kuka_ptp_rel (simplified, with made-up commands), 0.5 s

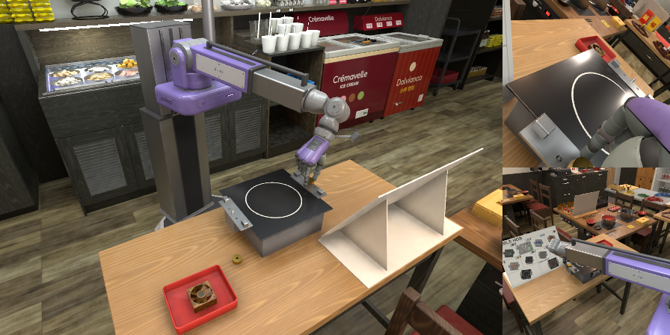R joints -4 84 189 -36 -91 100, 719 -63 113, -1 1 -100, -8 -100 0, 9, tips 15 27 122, 15 69 122, 7 32 70, -7 29 64, -17 31 57. Torso joints 706. Base. Camera 1140 -759 668, -59 60 -54, 71 70 0

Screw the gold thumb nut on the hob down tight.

PTP_REL {A1 6.70, A2 -0.99, A3 -84.9, A4 17.86, A5 35.52, A6 -61.87}
GRIP(9.4)
SET_thumb({thumb_x -0.3, thumb_y -2.1, thumb_z 0.2})
SET_index({index_x 0.1, index_y -2.6, index_z -0.1})
